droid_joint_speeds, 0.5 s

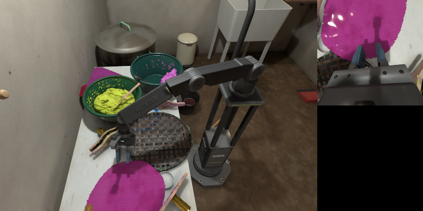R joints -21 78 34 47 56 94, 599 307 831, 7 67 -73, 99 -10 0, 30. Camera 481 690 1599, -5 -66 -75, -100 7 1

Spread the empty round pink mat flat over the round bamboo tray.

[-0.03, 0.35, -0.45, -0.10, 0.05, 0.14, 0.68]
